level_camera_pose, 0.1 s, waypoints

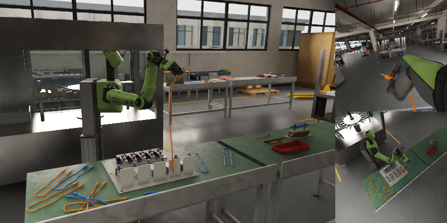R 85 162 1501, 75 66 -7, 13 -24 -96, 0, tips 17 38 105, 19 57 108, 7 45 62, -10 43 56. Base. Camera 1629, 0 24 97, 100 -1 0
R521540625575566493513476404000t500500500i500500500m500500500r500500500 B500500500

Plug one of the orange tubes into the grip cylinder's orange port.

R534542640566575501538468413000t503524483i507473476r500499500
